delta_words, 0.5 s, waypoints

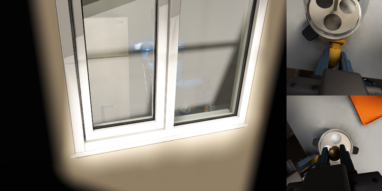R 675 957 2160, 33 94 0, 1 -1 -100, 26. L 633 1060 2248, 17 82 -55, -96 0 -29, 26. Base. Camera 1094, 0 39 92, 100 0 0

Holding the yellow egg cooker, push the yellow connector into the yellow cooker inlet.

R left 1 down 17 away 3 tipaway 2 tipleft 2 close 26 L right 8 down 2 near 21 tipnear 1 close 26 B500500500
